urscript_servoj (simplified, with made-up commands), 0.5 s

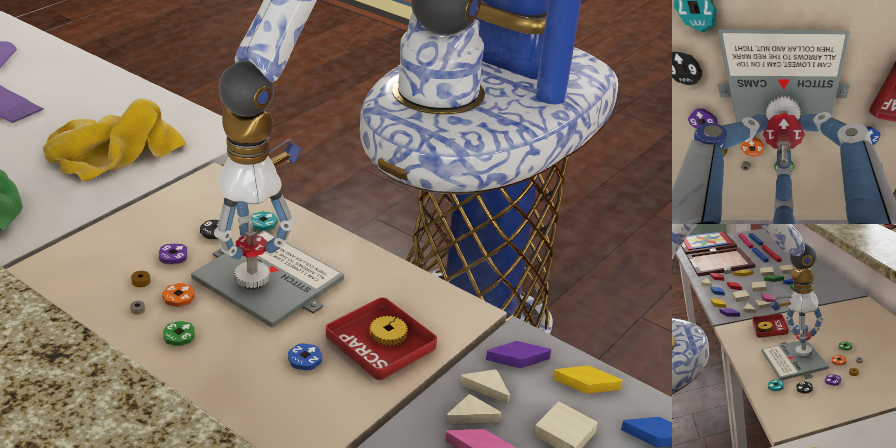R joints -6 38 -6 105 7 37 -65, 524 9 89, 1 0 -100, 49 87 1, 42, tips 0 -29 146, 25 14 146, -25 14 146. Torso joints 489. Base. Camera 1387 925 980, -62 -54 -56, -66 75 2
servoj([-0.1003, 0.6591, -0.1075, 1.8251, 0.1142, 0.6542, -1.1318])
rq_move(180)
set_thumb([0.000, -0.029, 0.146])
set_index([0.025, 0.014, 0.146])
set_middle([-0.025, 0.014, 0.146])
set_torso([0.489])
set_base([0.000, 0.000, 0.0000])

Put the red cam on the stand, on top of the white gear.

servoj([-0.0845, 0.7518, -0.0890, 1.8238, 0.1216, 0.5599, -1.1395])
rq_move(169)
set_thumb([0.000, -0.032, 0.147])
set_index([0.028, 0.016, 0.147])
set_middle([-0.029, 0.016, 0.147])
set_base([0.000, 0.000, -0.0003])
